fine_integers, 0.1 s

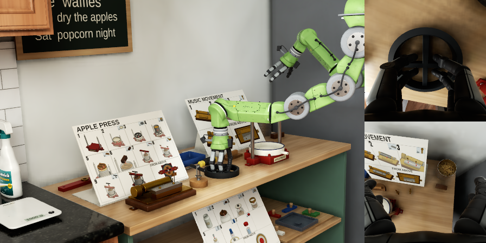R 575 -287 335, 64 -5 -77, -7 -100 0, 126, tips 19 -98 129, 18 99 131, -18 98 131, -18 -99 131. L 586 302 15, 0 0 -100, 3 -100 0, 29, tips 18 23 147, 18 -23 147, -18 -23 146, -18 23 146. Base. Camera -309 2028 592, 52 -83 -19, -85 -52 -4
57531,-28664,33507,29289,-1084,10552,12610,1885,-9758,12902,1842,9882,13088,-1842,9843,13112,-1842,-9914,13088,58620,30197,1480,-31380,-501,39,2943,1837,2259,14676,1842,-2284,14654,-1842,-2251,14636,-1842,2251,14636,0,0,0

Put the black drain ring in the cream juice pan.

57540,-28666,33498,29290,-1084,10550,12610,1885,-9694,12974,1842,9966,13011,-1842,9882,13076,-1842,-9908,13096,58593,30203,1343,-31374,-505,34,2621,1835,1956,14674,1842,-1985,14652,-1842,-2051,14636,-1842,2051,14636,3,8,-2
